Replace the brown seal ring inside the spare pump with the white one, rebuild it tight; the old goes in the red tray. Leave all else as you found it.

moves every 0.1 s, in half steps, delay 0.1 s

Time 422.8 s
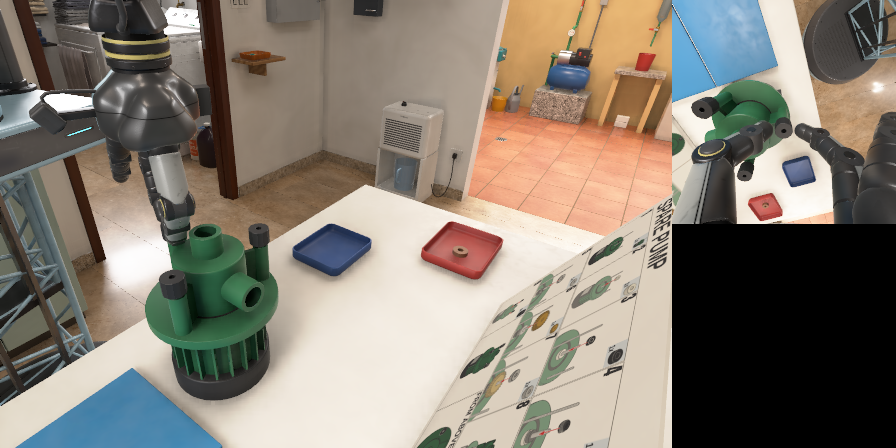C531 R452563360498600503445496583029t500473675i530623659m500525678r470624657e359426350

Rt500500501i500502498m500498500
Rt500503501m500495500
Rt500504500m500495500
Rt500505500m500495500
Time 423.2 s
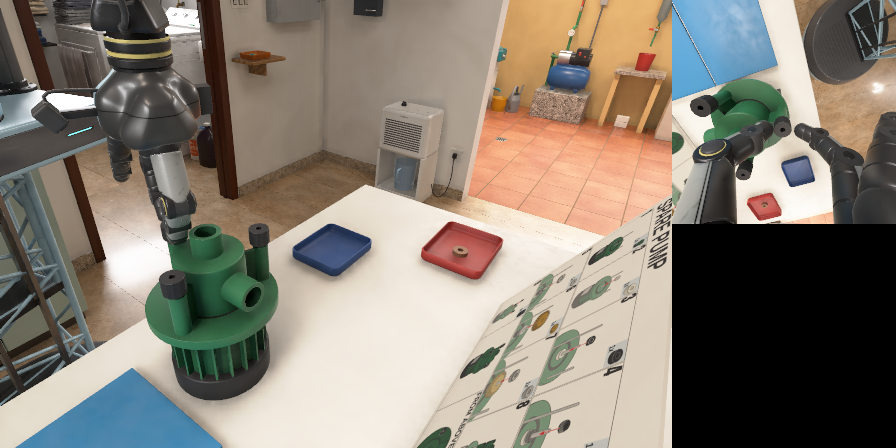C531 R452563361498600503445496583027t500473676i530622659m500523678r470624657e359426350

Rt500501500m500495500
Rt500502499m500496498
Rt500507498i500499500m500490496r500496504
Rt500511496i500496503m500484493r500493506
R498500499502506501500t500512496i500493506m500483494r500493506
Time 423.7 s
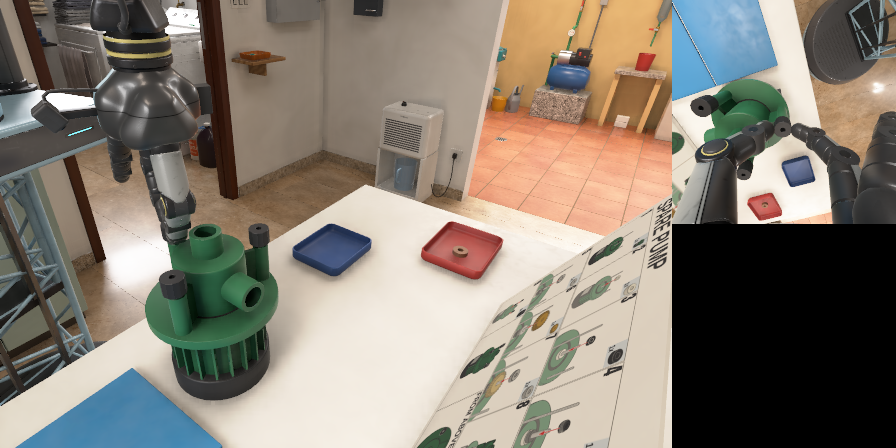C531 R452563361498600503445496584021t500475676i530621660m500520678r470624657e359426350

R500500500502536501500t500512496i500494505m500483494r500492506
R500500500500574500500i500495503m500484494r500492506
R500500500500594500500i500496503r500492506
R498500499500600500500i500497502r500492505
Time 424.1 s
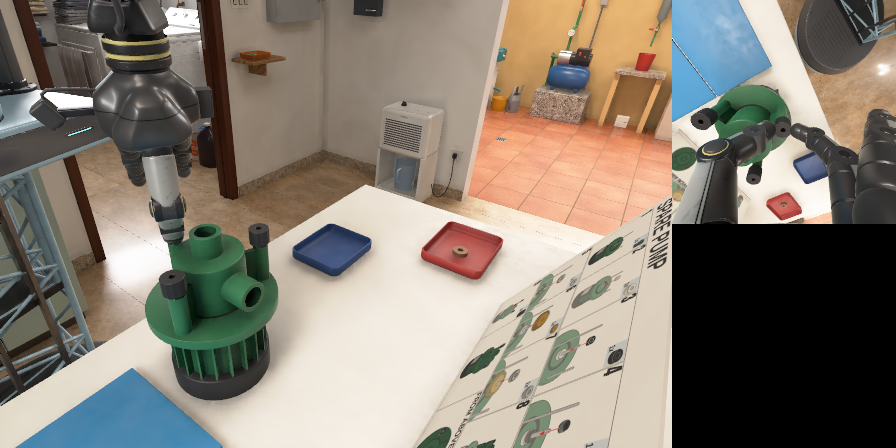C531 R452563361498600505468495595019t500477675i530611668m500519678r470615665e360424354

R498500499502600501500r500492505
R497500501504598500500r500493504
R497500501507598494500r500493504
R496500500508598493500i500499501r500494503
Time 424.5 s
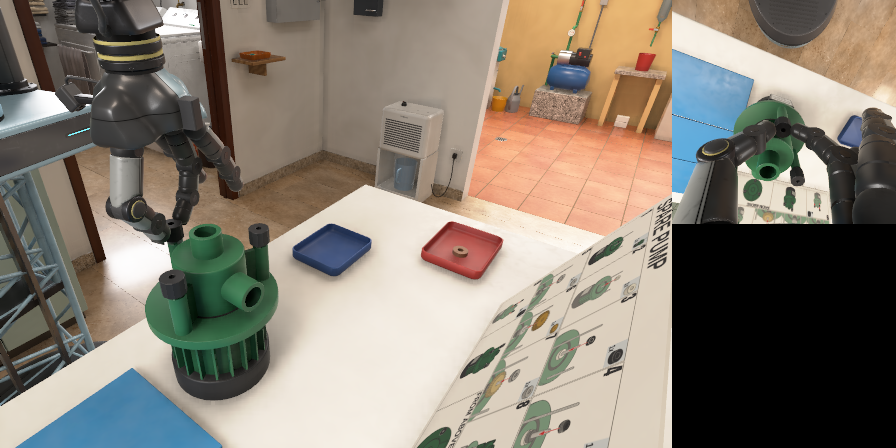C531 R452563360502600506539494592019t500477675i530608670m500519678r470605671e363418366

R497500501507596494500
R497500501504594497500i500499500m500483493r500496502e503482546
R499500502501590498500r500496502
R499500502501584498500
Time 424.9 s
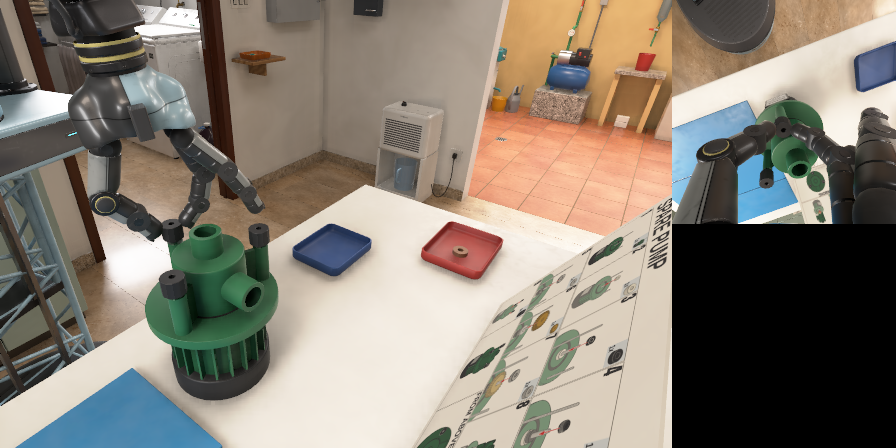C531 R452563360511599505589488544019t500477675i530606672m500519678r470599674e363414376

R499500502500580500500
R499500502500578500500
R499500502498576499500
R499500502498574499500
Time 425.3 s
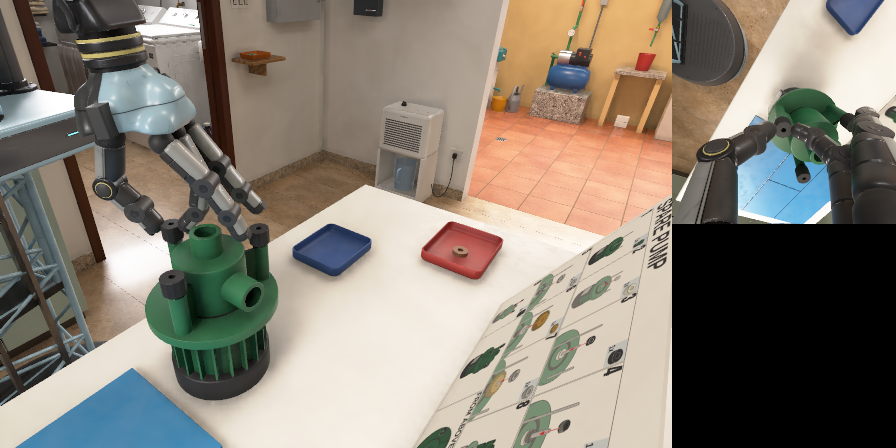C531 R452563360512599499598488486019t500478675i530601674m500519678r470596676e366411385

R501500503499574502500
R501500503499576502500
R500500500500576500500
R500500500498576499500
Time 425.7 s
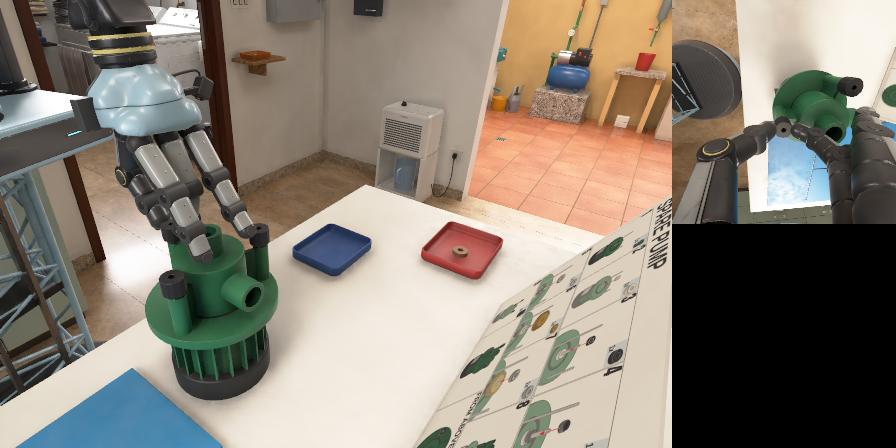C531 R452563360509599492577488437019t500478675i530601674m500519678r470596676e370410392

R500500500498576499500
R500500500497576501500e517504510
R500500500499578502500
R500500500500582500500
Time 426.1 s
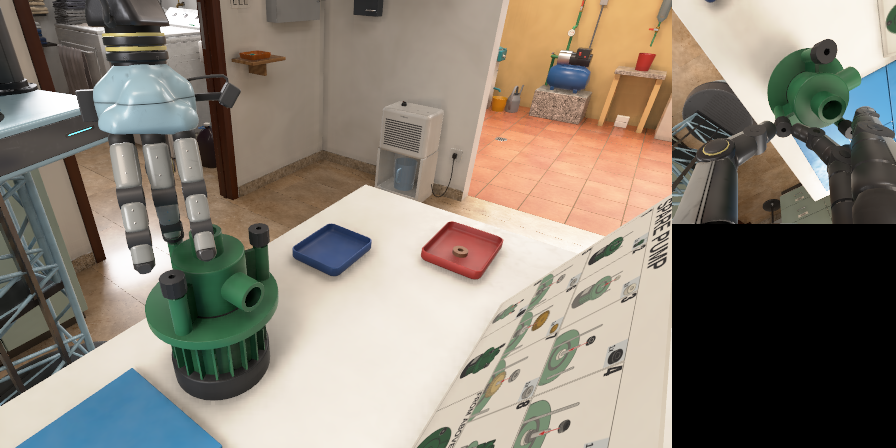C531 R452563361504599488532487406019t500478675i530601674m500519678r470596676e373411395

R500500500500586500500
R500500500500590500500
R501500498503594499500
R499500497506596496500
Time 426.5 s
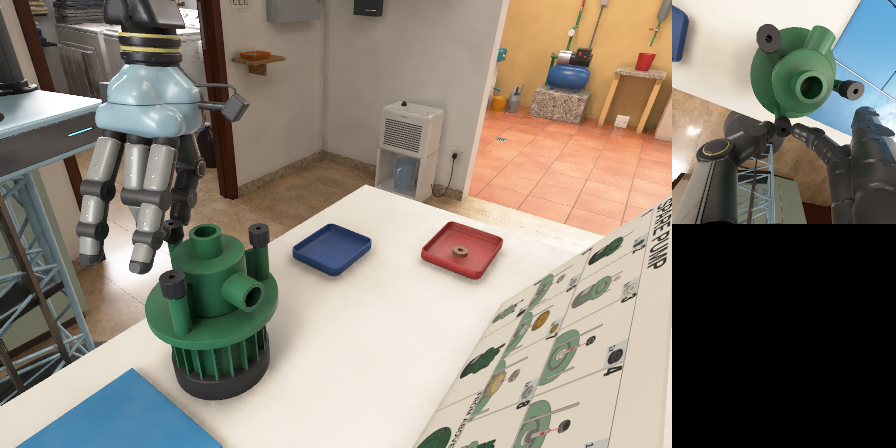C531 R452563361497599489471488405019t500477675i530601674m500519678r470596676e378412397

R497500496508598493500
R496500498506598492500
R498500499503598495500e504500502
R498500499501598498500
